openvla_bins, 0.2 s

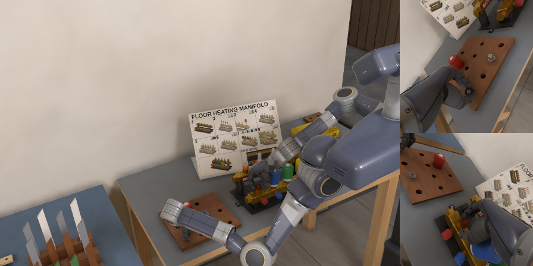R 239 217 1678, 7 86 51, -84 -22 50, 27, tips 15 26 124, 24 68 125, 7 69 125, -10 40 66, -21 39 59. L -50 372 1539, 7 86 51, -5 51 -86, 17, tips 15 -30 125, 24 -61 126, 6 -62 125, -10 -41 59, -21 -41 54. Base. Camera 1129, -7 -86 -51

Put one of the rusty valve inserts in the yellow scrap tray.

128 128 128 128 128 128 73 128 128 128 128 128 128 128 128 128 128 128 128 128 128 128 128 133 130 128 128 128 5 128 128 128 128 128 128 128 128 128 128 128 128 128 128 128 128 128 128
